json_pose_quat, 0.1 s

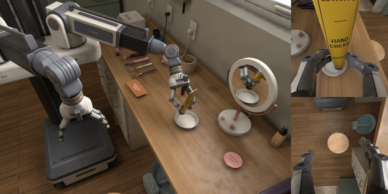R 615 106 958, 0 0 -100, 0 100 0, 126, tips 0 -75 146, 12 74 147, -12 74 147. L 590 529 861, 72 -9 -69, -11 -99 1, 28, tips 0 22 145, 12 -21 146, -12 -24 146. Camera 1086 130 1510, -66 29 -69, 41 91 -2
{"right": {"position": [0.615, 0.106, 0.958], "rotation": [0.001, 0.000, -1.000, 0.001], "gripper": 0.126, "thumb": [0.000, -0.075, 0.146], "index": [0.012, 0.074, 0.147], "middle": [-0.012, 0.074, 0.147]}, "left": {"position": [0.590, 0.529, 0.861], "rotation": [0.026, 0.917, -0.049, 0.395], "gripper": 0.028, "thumb": [0.000, 0.022, 0.145], "index": [0.012, -0.021, 0.146], "middle": [-0.012, -0.024, 0.146]}}

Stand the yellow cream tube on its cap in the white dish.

{"right": {"position": [0.616, 0.106, 0.958], "rotation": [0.000, 0.000, -1.000, 0.000]}, "left": {"position": [0.594, 0.541, 0.854], "rotation": [0.031, 0.878, -0.056, 0.473], "gripper": 0.013, "thumb": [0.000, 0.015, 0.143], "index": [0.012, -0.018, 0.145], "middle": [-0.012, -0.015, 0.144]}}
